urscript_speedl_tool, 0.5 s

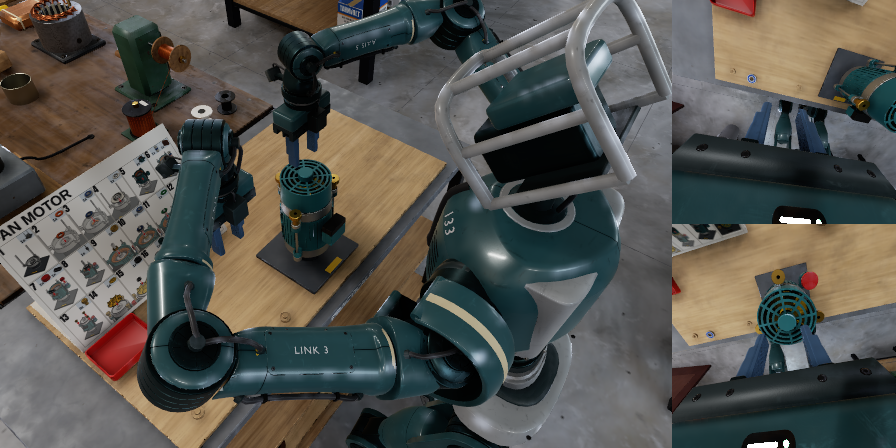R -47 643 734, -1 100 0, 59 0 81, 46. L -164 649 519, 0 100 0, 58 0 82, 35. Base. Camera 979, 2 76 65, 100 -3 0

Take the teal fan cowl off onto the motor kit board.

speedl(in_tool([0.000, 0.006, 0.027, 0.00, 0.00, 0.00]), a=5) # right
rq_move(148) # right
speedl(in_tool([0.000, 0.002, 0.001, 0.00, 0.00, 0.00]), a=5) # left
rq_move(173) # left
set_base([0.000, 0.000, 0.000])
